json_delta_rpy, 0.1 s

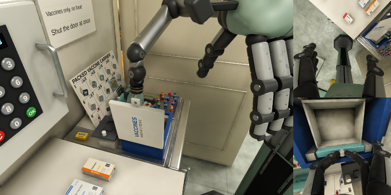R 449 -381 106, 9 13 -99, 56 81 16, 10, tips 0 -14 144, 23 81 144, 0 13 146, -23 81 144. L 406 61 526, 0 0 -100, 0 -100 0, 126, tips 0 76 145, 23 -74 147, 0 -74 147, -23 -74 147. Base. Camera 595 230 665, -26 -78 -57, -95 31 1

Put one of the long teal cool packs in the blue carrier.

{"right": {"position": {"x": 0.4, "y": 0.2, "z": -0.9}, "grip": 0.00, "thumb": {"thumb_x": 0.0, "thumb_y": -3.0, "thumb_z": 0.8}, "middle": {"middle_x": 0.0, "middle_y": 5.0, "middle_z": 4.1}}}
